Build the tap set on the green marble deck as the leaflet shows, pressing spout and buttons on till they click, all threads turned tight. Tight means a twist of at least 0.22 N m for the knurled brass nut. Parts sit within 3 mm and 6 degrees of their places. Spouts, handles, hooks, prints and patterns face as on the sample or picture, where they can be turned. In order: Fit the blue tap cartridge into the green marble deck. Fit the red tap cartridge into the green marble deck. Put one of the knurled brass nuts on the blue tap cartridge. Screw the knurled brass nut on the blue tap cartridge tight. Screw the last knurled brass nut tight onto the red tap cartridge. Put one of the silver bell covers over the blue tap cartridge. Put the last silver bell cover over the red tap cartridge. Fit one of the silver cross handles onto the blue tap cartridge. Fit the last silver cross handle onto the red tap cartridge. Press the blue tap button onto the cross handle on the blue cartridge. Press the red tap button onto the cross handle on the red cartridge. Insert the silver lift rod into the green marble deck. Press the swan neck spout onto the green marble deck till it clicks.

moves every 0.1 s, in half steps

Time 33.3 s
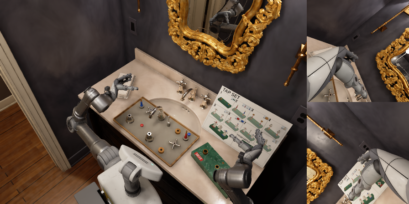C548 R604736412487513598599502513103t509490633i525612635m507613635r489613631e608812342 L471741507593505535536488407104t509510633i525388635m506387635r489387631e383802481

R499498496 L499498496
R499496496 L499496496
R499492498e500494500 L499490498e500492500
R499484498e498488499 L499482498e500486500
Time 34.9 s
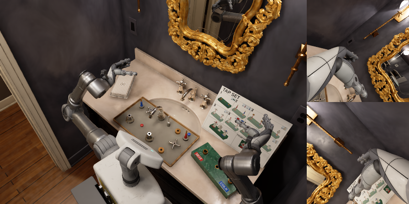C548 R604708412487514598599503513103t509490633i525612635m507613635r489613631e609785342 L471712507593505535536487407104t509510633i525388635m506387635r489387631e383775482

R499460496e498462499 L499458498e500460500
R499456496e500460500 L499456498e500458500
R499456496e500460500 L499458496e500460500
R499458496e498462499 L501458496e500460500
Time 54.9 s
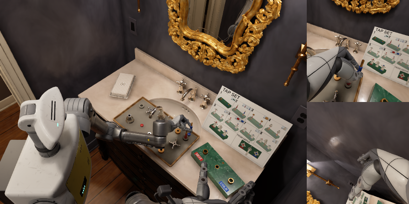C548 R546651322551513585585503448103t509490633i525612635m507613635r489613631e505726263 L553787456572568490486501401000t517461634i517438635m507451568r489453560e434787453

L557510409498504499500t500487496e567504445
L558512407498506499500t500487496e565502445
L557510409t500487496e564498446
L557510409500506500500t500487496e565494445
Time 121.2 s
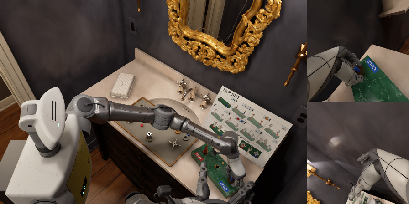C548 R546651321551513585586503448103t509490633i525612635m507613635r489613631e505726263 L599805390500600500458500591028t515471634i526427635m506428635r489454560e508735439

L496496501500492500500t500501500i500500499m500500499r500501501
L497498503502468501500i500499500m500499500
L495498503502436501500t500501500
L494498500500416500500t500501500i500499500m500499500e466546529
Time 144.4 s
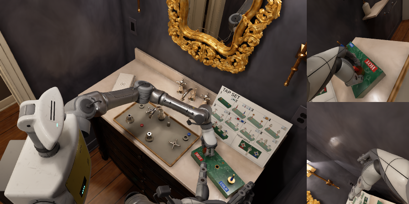C548 R545650321551513585585503448103t509490633i525612635m507613635r489613631e505726263 L572805434500600501476499597028t515470634i525427635m507425635r489456564e484735481

L504496501498612501500t500491498r500499497
L502496499499600502500t500494499i500504500m500504499
L501494496500556500500t500499500i500502500m500502500r500500501
L499494496502504501500t500501500i500501500m500501500
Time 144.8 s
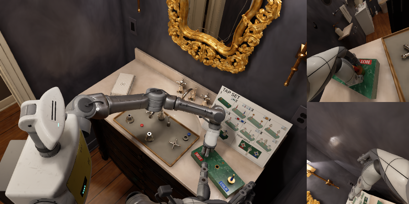C548 R546651321551513585586503448103t509490633i525612635m507613635r489613631e505726263 L572804434501600499530500595030t515471634i526426636m507425635r489455563e499732464

L498496499502448501500t500501500i499499500m500499500
L496498501500410500500
L493498502500394500500t500501500i499499500m500498500e419516588
L494496500499392498500i500499499
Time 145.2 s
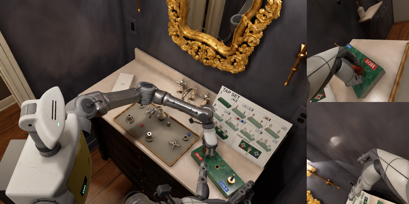C548 R545650322551513585586502448103t509490633i525612635m507613635r489613631e505726263 L572805434499600502467498594033t515472634i525424636m507423635r489455564e487735479

L495496496499398498500e430524550
L496496493499404498500e433570513
L498498493499400498500e439600481
L499498496499392496500i500499500r500501507
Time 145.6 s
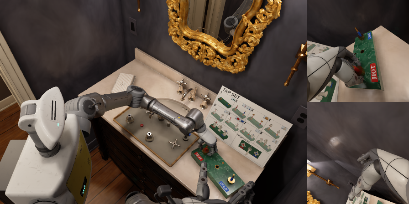C548 R546651322551513585586503448103t509490633i525612635m507613635r489613631e505726263 L572804433498600501417498555034t515473634i526423635m507423635r489455564e472747484

L499496498501390496500t501497500i500502500m500504500r500501508
L497498497501390496500t501496500i500503501m500505500
L497498497501424496500
L499498498502472499500t500501500i500504500m500499500
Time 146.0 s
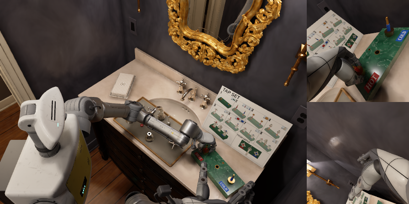C548 R546651321551513585586503448103t509490633i525612635m507613635r489613631e505726263 L572804433500600499401500485031t515472634i526425636m507425636r489456572e468763472

L498500499502530501500t500498499i500501499m500502499
L498500501502580501500t501493498i500502499m500504498r500500498
L497498503500606500500t501488497i499503499m500507498r500500497
L497496503498610499500t501489498r500500497
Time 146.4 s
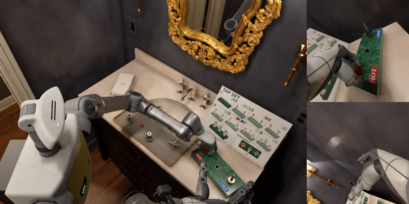C548 R545650322551513585586502448103t509490633i525612635m507613635r489613631e505726263 L571805433499600501409499542028t515470633i525426635m507426635r489456569e469753481

L499496504498606499500t501490498r500500497
L501496502500604500500t500490498r500500497e562434496
L501496502500604500500t500491498i500504499r500500497
L502496501498606501500t500491498r500500497
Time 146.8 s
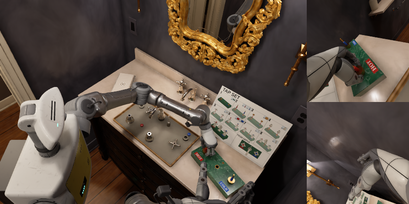C548 R545651321551513585585503448103t509490633i525612635m507613635r489613631e505726263 L572805434501600502465499594028t515469634i526426635m507426635r489456566e480739483

L502496499498610501500t500491498r500499497
L501496498499612502500t500491498r500499497
L499496498499588502500t500491498r500499497
L499494496499544502500t500492498m500507498r500499497
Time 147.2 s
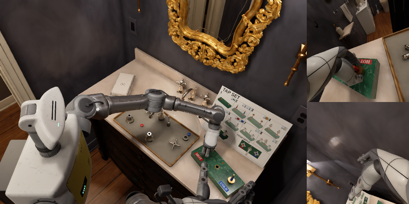C548 R546651321551513585585503448103t509490633i525612635m507613635r489613631e505726263 L572805434501600499532501595028t515470634i526426635m507426635r489455562e498734464

Lt500492498
Lt500491498r500499499
L496496499t500491498
Lt500495499i499502500m500504499
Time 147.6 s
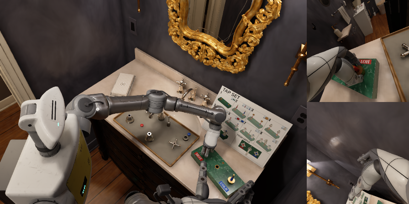C548 R545650322551513585586502448103t509490633i525612635m507613635r489613631e505726263 L572805434500600499533500594028t515470634i526426635m507426635r489454561e500733462

L497496497500494500500t500501500i500499500m500501500
L497496497500468500500m500499500
L496496499500428500500i500499500
L496498501501400498500t500500499i500499500m500498500e420522591
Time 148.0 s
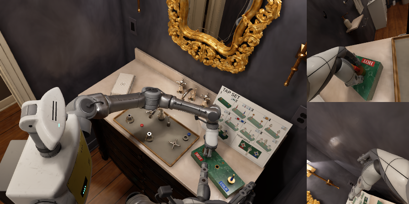C548 R546651321551513585586503448103t509490633i525612635m507613635r489613631e505726263 L573805434500600501498499600031t515472634i526425635m507425635r489454561e493736470

L493498502501390498500i500498500m500498500
L492498500499390498500t500501500i500498500m500498500e419530561
L494498494497394497500e420572522
L496498493497394497500e428598489
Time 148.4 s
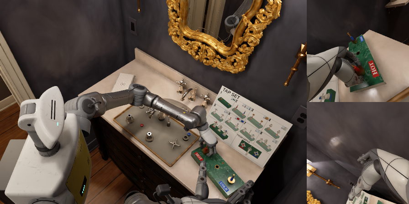C548 R545650322551513585586502448103t509490633i525612635m507613635r489613631e505726263 L572804434499600501434499575034t515473634i526422635m507423636r489454561e476743484

L497498495499390498500t500502500r500501502
L499498496501388496500t500499501i500502501m500504500r500503511
L499498496503388497500t501497501i500504501m500505500
L497498497502410499500i500505500m500505500
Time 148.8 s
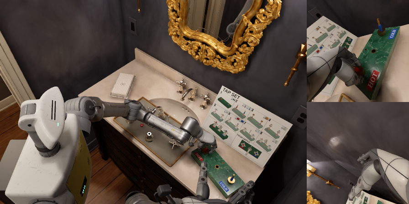C548 R546651322551514585586503448103t509490633i525612635m507613635r489613631e505726263 L572804433499600500400499503033t515473634i526424636m507425636r489457569e467762473

Lt500499500i499507500m500501500
L498500499502514499500t500496499i499503499m500504499
L498500501502568499500t501491498i499504499m499506498r500499498
L495498503500600500500t501487496i499504498m499507497r500500497
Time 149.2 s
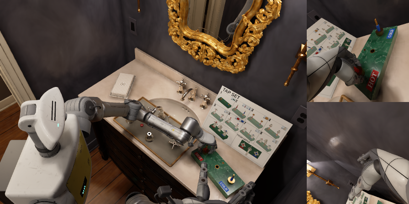C548 R546651321551513585586503448103t509490633i525612635m507613635r489613631e505726263 L572805433500600501401500517029t515471634i525428636m507426636r489456570e467762474

L496498505498610499500t501488497r500500497
L499498504498610499500t500489497r500500497e547412539
L501498504500606500500t500490498i500505499r500500497
L501498504499606502500t500490498r500500497
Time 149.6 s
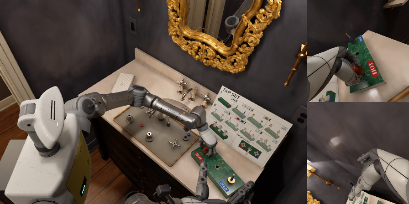C548 R545650322551513585585502448103t509490633i525612635m507613635r489613631e505726263 L572805434500600502443499582028t515470634i526427635m506426635r489457567e475745483

L501496502499608502500t500490498r500500497
L502496501498612501500t500490498r500499497
L502496501498612501500t500490498r500499497
L501496498499594502500t500494499i499503500m500504499r500500499
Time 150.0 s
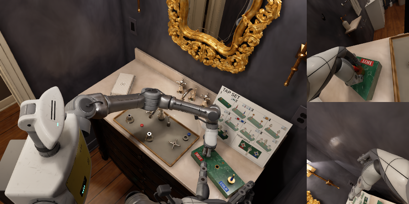C548 R546651322551513585585503448103t509490633i525612635m507613635r489613631e505726263 L572805434501600500520500598028t515470634i526427635m506426635r489456563e494736469

Lt500499500i500501500m500501500r500501501
L499496498500492500500t500501500i500500499m500499500r500501502
L496496499500440500500t500501500
L495498503500404500500t500501500i500499500m500498500
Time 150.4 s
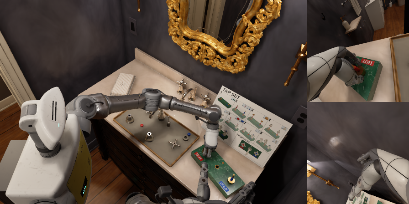C548 R546651321551513585586503448103t509490633i525612635m507613635r489613631e505726263 L572805434500600500512500599031t515472634i527426635m506425635r489457564e494736469

L493498502500390500500t500501500
L494498500501390498500t500503500i499498501m500498500
L495498494499392498500t500502500i499498500e424550535
L498498493499394498500e432574502
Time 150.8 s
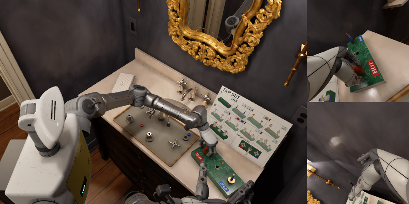C548 R545650322551513585586502448103t509490633i525612635m507613635r489613631e505726263 L572805434499600501429498571036t514474634i526423636m506423635r489457565e476744483

L498498493499392496500t500501500i500500499r500500501
L499496496501390496500t500497500i500504500m501502500r500500507
L497498497501388496500t501495500i500505500m501505500
L497498497501402498500
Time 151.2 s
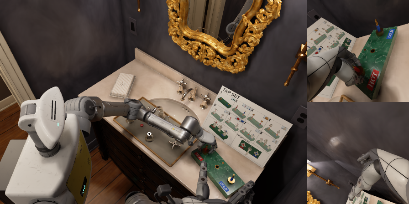C548 R546650322551514585586503448103t509490633i525612635m507613635r489613631e505726263 L572804433500600499400500498031t515472634i526425636m507425636r489457571e467762474

L497498497502448499500t500500499i500501500m500505500
L498500499504502499500t500497499i499502499m499502499
L498502501502556499500t501492498i499504499m499504498r500500498
L497500503500594500500t501487498i499506499m500505498r500500497
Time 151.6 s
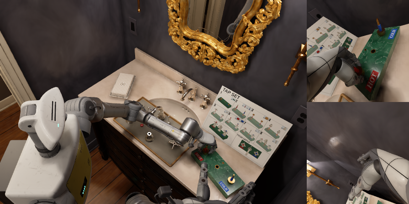C548 R546651321551513585586503448103t509490633i525612635m507613635r489613631e505726263 L572805433500600501401500512029t515471634i525427635m506426635r489457571e467763473

L496498505500610500500t501487497r500500497
L498500506500610500500t501489498r500500497e544408547
L501500504499606502500t500490497m500506498r500500497
L501500502499606502500t500490498r500500497
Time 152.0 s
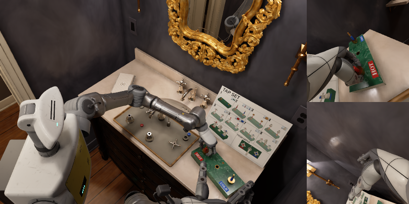C548 R545650322551513585585502448103t509490633i525612635m507613635r489613631e505726263 L571805434500600502440499580028t515470634i526427636m507425635r489457567e475745483

L503500503498610501500t500490497r500500497
L502498501498612501500t500490497r500499497
L502498501498612501500t500489498r500499497
L502498499499602502500t500490498r500499497
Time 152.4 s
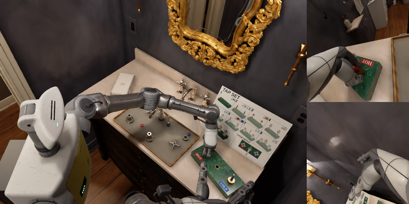C548 R545651322551513585585503448103t509490633i525612635m507613635r489613631e505726263 L572805434501600499517500599028t515470634i526426636m507425635r489456563e493737470

L501496496500562500500t500490498
Lt500490498i499507498r500499498
L498498499502504501500t500490498
L498498499t500490497r500498499
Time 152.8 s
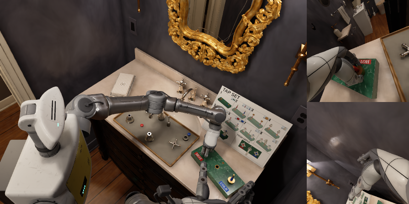C548 R545651322551513585586503448103t509490633i525612635m507613635r489613631e505726263 L572805434501600500534500594028t515470634i526426635m507425635r489455561e500734462

Lt500490497
Lt500493499i499505499m500504499
L499498496500496500500t500498500i500501500m500501500r500501500
L499498498500482500500t500500501i500499500m500499500
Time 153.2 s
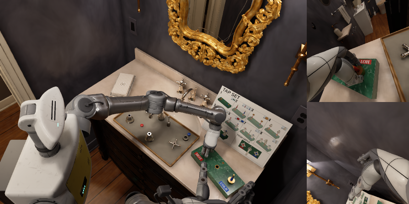C548 R546651321551513585586503448103t509490633i525612635m507613635r489613631e505726263 L572805434500600500531500595030t515471634i526426636m507425635r489454560e500734462

L499498498500444500500t500501500
L496498499500408500500i500499500m500499500
L493498502499392498500t500501499i500499500m500498500
L491498501499390498500t500502500i500498500m500497500
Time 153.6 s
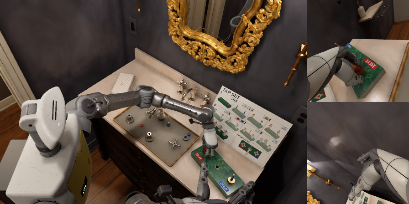C548 R546651322551513585586503448103t509490633i525612635m507613635r489613631e505726263 L572805434499600502466498594033t515472634i526424636m507423635r489454560e485739477

L493496496499392498500i500498500m500499500e423546541
L496496493499394498500t500501500i499498500e431570508
L499498491499392496500
L500498494499390496500t500498500i499503500m500502500r500502511
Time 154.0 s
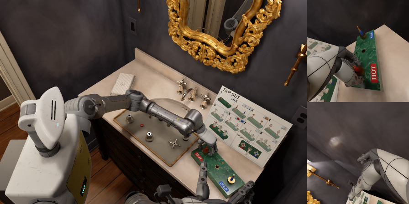C548 R546651322551513585586503448103t509490633i525612635m507613635r489613631e505726263 L572805433499600500409499541036t515474634i525421636m507423635r489455560e470752482

L499498496501388498500t501496500i500506500m500505500
L497500497501396498500
L497498497503438497500t500499500i500506500m500505500
L498498499502490499500t500498499i500502499m500502499
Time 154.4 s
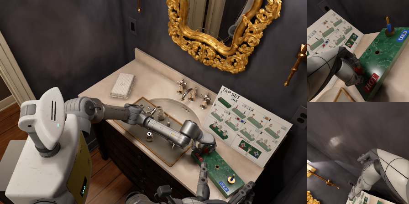C548 R546651321551513585586503448103t509490633i525612635m507613635r489613631e505726263 L572804433500600500401500485030t515473634i526427636m507426636r489457571e467766469

L498500501502548501500t500493498i499503498m499504498r500500499
L495500503502590501500t501488497i499504498m499505497r500500497
L497498503500606500500t501488497m500505498
L499498504498610499500t501490498i500505500r500500497
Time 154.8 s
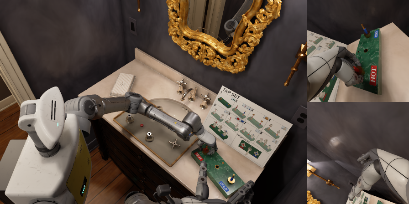C548 R545650322551513585586502448103t509490633i525612635m507613635r489613631e505726263 L572805433500600501408499538028t515470634i525427635m506426635r489456569e469755480

L499498504498608499500t500490498r500500497e558418522
L501498502500606500500t500490498i499505499r500500497
L501498502499608502500t500491498r500500497
L502498501499610502500t500491498r500499497
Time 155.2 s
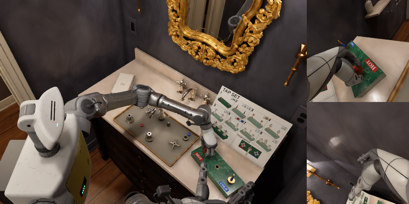C548 R545651321551513585585503448103t509490633i525612635m507613635r489613631e505726263 L572805434501600501472499596028t515470634i526426635m507426635r489456565e482741480

L502498501498612501500t500491498i499506499r500499497
L501498498498606501500t500493499i499505499m500505499
L499496498499568502500t500497500i500502500m500502500r500501500
L497496497501516502500t500501500i500500499m500499500r500501502
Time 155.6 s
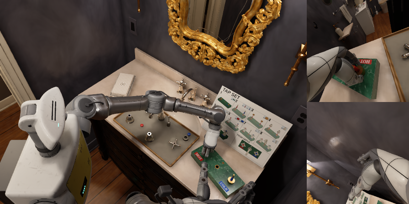C548 R546651321551513585586503448103t509490633i525612635m507613635r489613631e505726263 L572805434501600499531501595029t515471634i526426636m507426635r489456563e499734463

L496498499502458501500i500499500
L496498501502414501500t500501500m500499500
L493498502500394500500i500499500m500498500
L494496500499390498500t500501500i500498500m500498500
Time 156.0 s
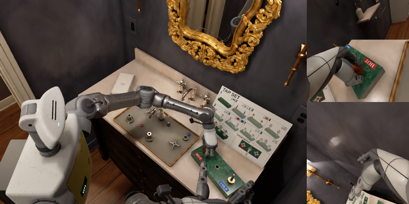C548 R545650322551513585586502448103t509490633i525612635m507613635r489613631e505726263 L572805434499600501470498595032t515472634i526424635m507424635r489456565e486739476

L495496496499392498500
L496498493499394498500e431562514
L498498493499392498500
L497498495499390496500i500501500r500500507e453594454
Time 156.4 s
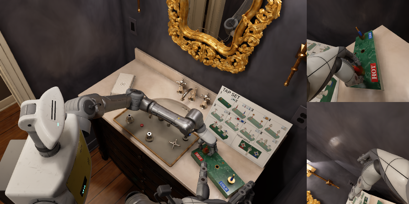C548 R546651322551513585586503448103t509490633i525612635m507613635r489613631e505726263 L572805434499600500411499545034t515473634i526423635m507423635r489456565e471751482

L497498495501388496500t501496500i500505500m500504500
L497500495501392498500
L499498498502428499500i500505500m500504500
L499498498502478499500t500499500i499501500m500501500
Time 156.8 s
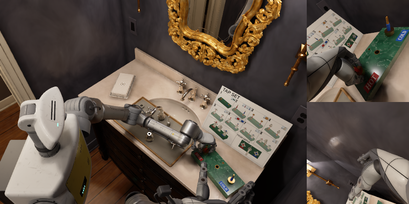C548 R546651321551513585586503448103t509490633i525612635m507613635r489613631e505726263 L572804433500600500401500485030t515472634i526427636m507425635r489456571e467766468

L498500499502536499500t500494499i499502499m500503499r500500499
L498500501502582501500t501489497i499503499m499504498r500500497
L496500505500606500500t501488497i499505499
L498498506498612499500t501488497i499506499m500505498r500500497
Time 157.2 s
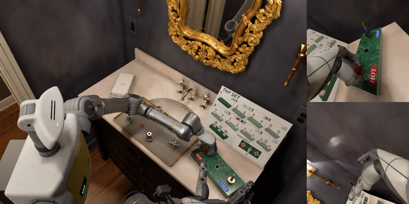C548 R545650322551513585586502448103t509490633i525612635m507613635r489613631e505726263 L571805433500600501406499535028t515470634i525427635m506425635r489456569e468756479

L500498506498608499500t501489498m500506499r500500497
L503498505499606502500t500490498r500500497
L503498503499608502500t500490498r500500497
L503498503498610499500t500490497r500499497
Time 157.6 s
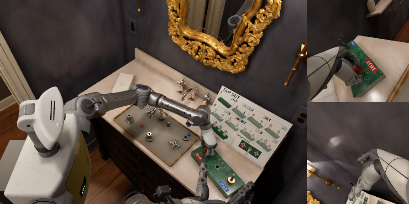C548 R545650321551513585585503448103t509490633i525612635m507613635r489613631e505726263 L571805434500600501469499595028t515470634i525427635m507426635r489456565e481741481

L504498501498612499500t500489497r500499497
L504498499499610502500t500490497r500499497
L502496499499580502500t500490498m500506498r500499497
L501496496499534502500t500491498
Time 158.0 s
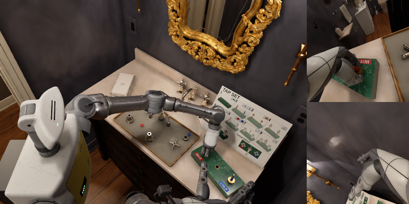C548 R546651321551513585586503448103t509490633i525612635m507613635r489613631e505726263 L572805434501600499533501595028t515470634i526427636m507425635r489455561e499734463

L499496498502508501500t500490498r500499499
Lt500490498r500499499
Lt500490498
Lt500491498m500506498
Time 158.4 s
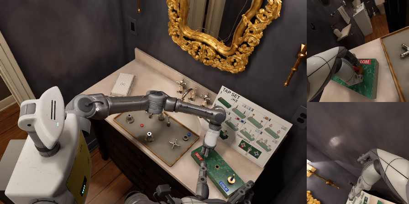C548 R545650322551513585586502448103t509490633i525612635m507613635r489613631e505726263 L572805434500600500534500594028t515470634i525427636m507425635r489454560e500734462

L501498496500498500500t500496499i500503499m500503499
L499498496500492500500t500500499i500499500m500499500r500500501
L499498496500460500500t500501500
L499498498500420500500m500499500
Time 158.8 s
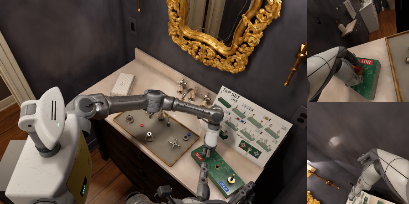C548 R546651321551513585586503448103t509490633i525612635m507613635r489613631e505726263 L572805434500600501513499599031t515472634i526425636m507424635r489454561e497735465

L496498501501396498500t500501500i500499500m500499500
L493496502499390498500t500501500i500498500m500498500
L492496498499390498500t500502500i500497500m500498500
L495498494499392498500i499498500m500499500e427562521
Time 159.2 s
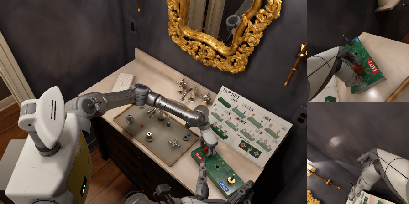C548 R545650322551513585586502448103t509490633i525612635m507613635r489613631e505726263 L572805434499600502438498578035t515473634i526422636m507422635r489454561e478741482

L496498493497394497500
L498498493499392496500i500501500r500502506e451592462
L500496494501390496500t501497500i500505500m500504500r500503510
L499498496501388498500t501496500i500506500m500505500
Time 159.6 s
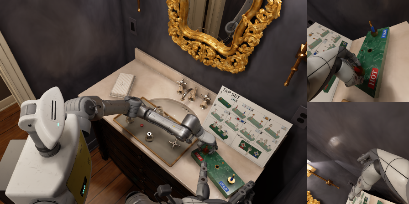C548 R546651322551514585586503448103t509490633i525612635m507613635r489613631e505726263 L572805433499600499400499510033t515473634i525424636m507424635r489456568e467759477

L497498497502418499500i500506500m500505500
L497498497502468499500t500501500i500501500m500505500
L498500501502526499500t500497499i500503499m500502499
L497500503502574499500t501493498i500505498m499504498r500500498
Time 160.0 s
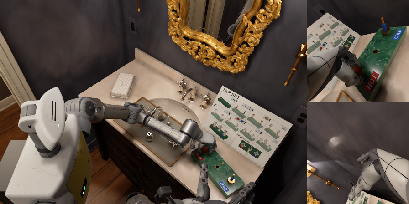C548 R546651321551513585586503448103t509490633i525612635m507613635r489613631e505726263 L572805433500600500400500494031t515473634i525427636m507426636r489457571e467765470

L495500503500602500500t501487497i499506498m499505497r500500497
L497498503500610500500t501489498r500500497
L499498504499610502500t501490498i499506499r500500497
L499498504499608502500t500491498r500500497e568426502
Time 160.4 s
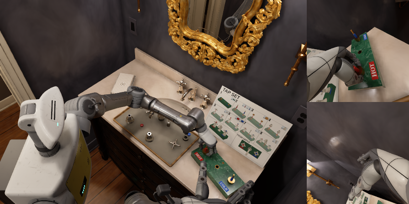C548 R545650322551513585585502448103t509490633i525612635m507613635r489613631e505726263 L572805434500600502431499573028t515470634i526427635m506426635r489457567e473747483

L501498502498606501500t500491498m501505499r500500497
L502498501498610501500t500491498r500499497
L500496500498612501500t500491498r500499497
L501498498499612502500t500491498r500499497
